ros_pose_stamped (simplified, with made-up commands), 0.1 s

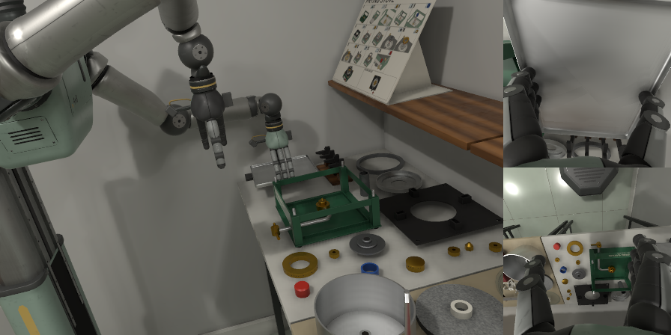R 409 -43 1129, 0 0 -100, 0 100 0, 126, tips 0 -75 145, 23 74 147, 0 74 147, -23 74 147. L 626 331 879, 0 -6 -100, 7 100 -6, 126, tips 0 87 137, 23 -80 143, 0 -80 143, -23 -80 143. Base. Camera 384 -954 1448, 10 92 -38, 97 -17 -17
right_pose: {position: {x: 0.4085, y: -0.0426, z: 1.1286}, orientation: {x: 0.000, y: -1.000, z: 0.000, w: 0.001}}
right_gripper: {position: 0.1261}
right_thumb: {thumb_x: 0.0000, thumb_y: -0.0753, thumb_z: 0.1451}
right_index: {index_x: 0.0230, index_y: 0.0736, index_z: 0.1467}
right_middle: {middle_x: 0.0000, middle_y: 0.0736, middle_z: 0.1467}
right_ring: {ring_x: -0.0230, ring_y: 0.0736, ring_z: 0.1467}
left_pose: {position: {x: 0.6261, y: 0.3313, z: 0.8787}, orientation: {x: 0.036, y: 0.999, z: -0.032, w: 0.003}}
left_gripper: {position: 0.1261}
left_thumb: {thumb_x: 0.0000, thumb_y: 0.0872, thumb_z: 0.1368}
left_index: {index_x: 0.0230, index_y: -0.0798, index_z: 0.1434}
left_middle: {middle_x: 0.0000, middle_y: -0.0799, middle_z: 0.1434}
left_ring: {ring_x: -0.0230, ring_y: -0.0800, ring_z: 0.1434}
base: {forward: 0.0000, left: 0.0000, turn_left: 0.000}

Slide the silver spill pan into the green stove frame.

right_pose: {position: {x: 0.4085, y: -0.0425, z: 1.1400}, orientation: {x: 0.000, y: -1.000, z: 0.000, w: 0.001}}
left_pose: {position: {x: 0.6263, y: 0.3314, z: 0.8902}, orientation: {x: 0.036, y: 0.999, z: -0.032, w: 0.002}}
left_thumb: {thumb_x: 0.0000, thumb_y: 0.1045, thumb_z: 0.1239}
left_index: {index_x: 0.0230, index_y: -0.0909, index_z: 0.1370}
left_middle: {middle_x: 0.0000, middle_y: -0.0911, middle_z: 0.1370}
left_ring: {ring_x: -0.0230, ring_y: -0.0912, ring_z: 0.1370}
base: {forward: 0.0000, left: 0.0002, turn_left: 0.000}
